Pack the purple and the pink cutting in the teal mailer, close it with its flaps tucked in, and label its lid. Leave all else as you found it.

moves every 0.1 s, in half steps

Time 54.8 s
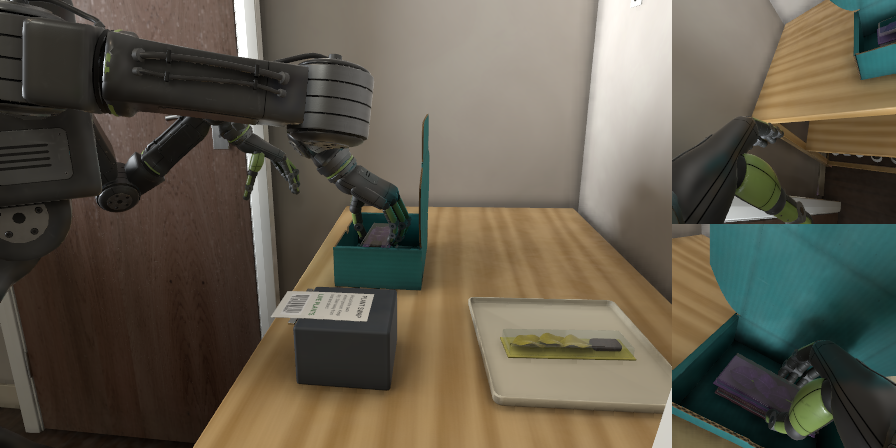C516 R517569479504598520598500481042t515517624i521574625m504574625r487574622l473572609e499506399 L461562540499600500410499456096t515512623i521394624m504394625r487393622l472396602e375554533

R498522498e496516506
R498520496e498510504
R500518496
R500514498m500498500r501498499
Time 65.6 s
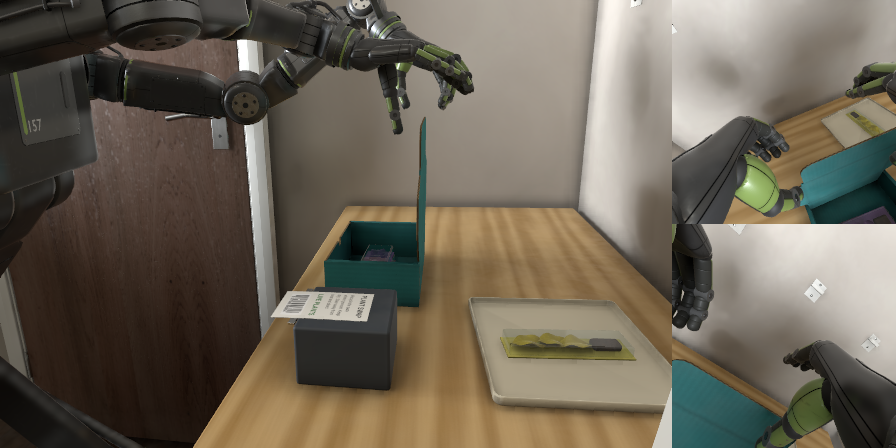C516 R535511452549586491585450484096t515488623i521601626m504606625r487607622l472604602e454478391 L539511488496593462402503519048t515485624i521422625m504422625r488421622l473419609e453507519

R514538497502500502500
R516552495502500504500
R514562495500500504500e503534510
R510564497500500502500e503528514
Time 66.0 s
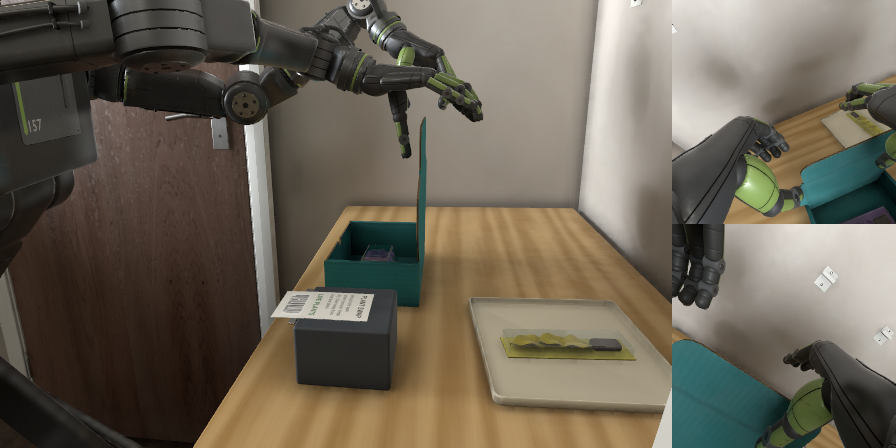C516 R539523452547588492586452484096t515488623i521601626m504606625r487607622l472604602e455484393 L539511488496593462402503519048t515485624i521422625m504422625r488421622l473419609e453507519

R504558496e502530508
R500552498500500498500
R498538498498500494500
R498524498499500490500
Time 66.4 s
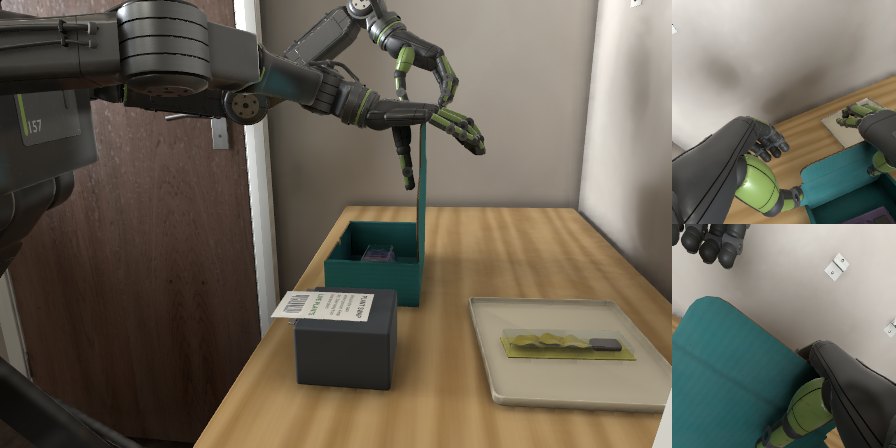C516 R540534452548587491586451484096t515488623i521601626m504606625r487607622l472604602e455490394 L539511488496593462402503519048t515485624i521422625m504422625r488421622l473419609e453507519

R496510500497500480500
R492508500496500472500
R488510501494500468500 L500504492
R486514501494500468500 L505512484502498500500
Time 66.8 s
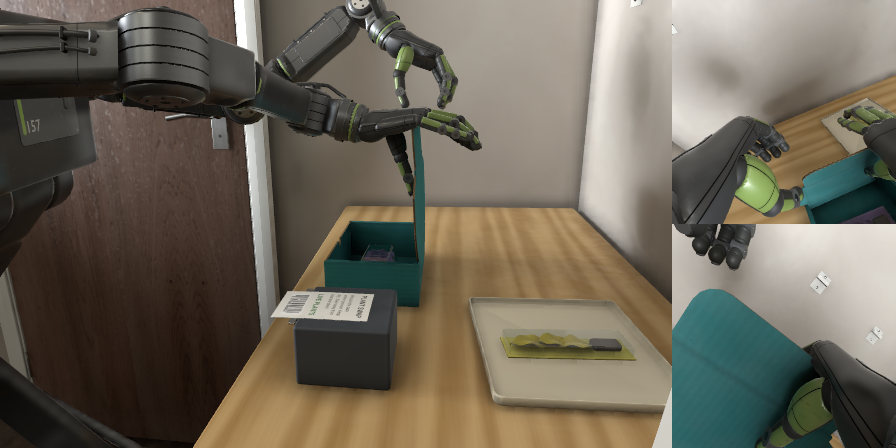C516 R539533452563577488575436485096t515487623i521601626m504606625r487607622l472604602e455493394 L539511488496593462402504519048t515485624i521422625m504422625r488421622l473419609e453507519

R484518501494498468500e500526508 L503516476
R484524501496498468500e499524514 L498516468
R486534501496500470500e497534518 L494518462
R490544501496500472500 L494524462
